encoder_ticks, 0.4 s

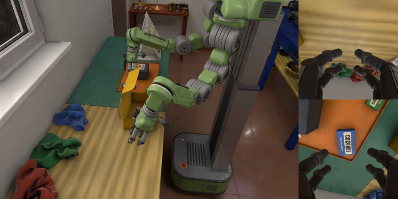R joints -14 0 64 48 48 -128 -53, 568 -62 124, 14 7 -99, -41 91 1, 75, tips 18 -45 146, 18 45 147, -18 45 146, -18 -45 146. L joints 55 5 63 59 80 -149 -75, 428 569 223, 35 -1 -93, 0 100 -1, 23, tips 19 20 147, 18 -20 146, -18 -20 147, -18 20 146. Torso joints 718. Base. Camera 328 1149 877, 7 -78 -62, -99 -10 2
1883,2047,2775,2593,2594,587,1444,75,18,-45,146,18,45,147,-18,45,146,-18,-45,146,2679,2105,2765,2714,2961,347,1199,23,19,20,147,18,-20,146,-18,-20,147,-18,20,146,718,0,0,2048

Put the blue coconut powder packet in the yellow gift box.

1884,2064,2720,2597,2554,648,1398,75,18,-46,146,18,45,147,-18,45,146,-18,-45,146,2680,2105,2766,2713,2962,347,1199,24,19,20,147,18,-20,147,-18,-20,147,-18,20,147,718,0,0,2048
